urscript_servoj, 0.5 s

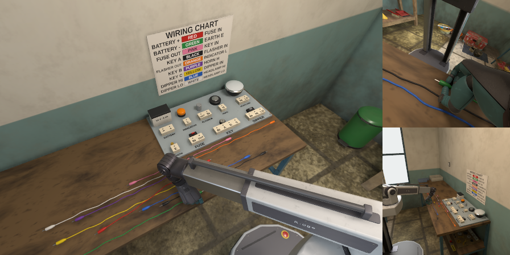R joints -39 73 187 5 -109 -139, 456 320 -6, 12 -31 -94, -99 -10 -9, 0, tips 18 35 104, 19 58 102, 7 37 86, -8 31 78, -18 32 70. Torso joints 680. Base. Camera 158 450 841, 61 -23 -76, -39 -92 -3
servoj([-0.6892, 1.2799, 0.187, 0.0901, -1.9043, -2.4298])
rq_move(255)
set_thumb([0.018, 0.035, 0.104])
set_index([0.019, 0.058, 0.102])
set_middle([0.007, 0.037, 0.086])
set_ring([-0.008, 0.031, 0.078])
set_little([-0.018, 0.032, 0.070])
set_torso([0.680])
set_base([0.000, 0.000, 0.0000])

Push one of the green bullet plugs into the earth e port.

servoj([-0.6893, 1.2753, 0.187, 0.0891, -1.8997, -2.4297])
set_thumb([0.018, 0.040, 0.102])
set_index([0.020, 0.054, 0.101])
set_middle([0.007, 0.033, 0.080])
set_ring([-0.008, 0.030, 0.072])
set_little([-0.016, 0.031, 0.064])
set_base([0.000, 0.000, 0.0001])
